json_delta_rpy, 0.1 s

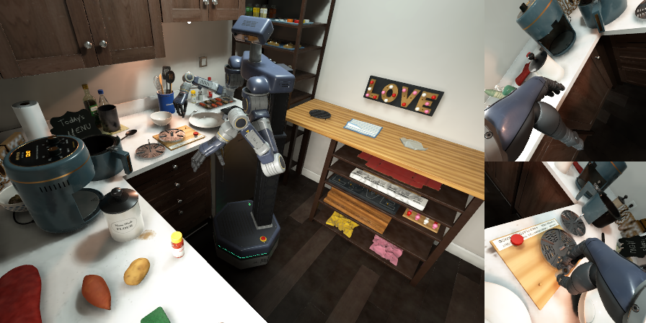R 402 -317 125, 0 0 -100, 59 80 0, 6, tips 15 34 124, 24 55 126, 7 56 125, -10 41 57, -22 41 52. L 331 413 211, 0 0 -100, -100 0 0, 96, tips 15 12 123, 21 -106 124, 4 -106 125, -13 -107 122, -28 -104 102. Base. Camera 439 1274 818, -23 -79 -56, -97 25 5

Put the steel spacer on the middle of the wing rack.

{"right": {"position": {"x": 16.0, "y": 19.2, "z": 1.9}, "grip": 0.00, "index": {"index_x": -0.9, "index_y": -0.2, "index_z": -1.0}}}
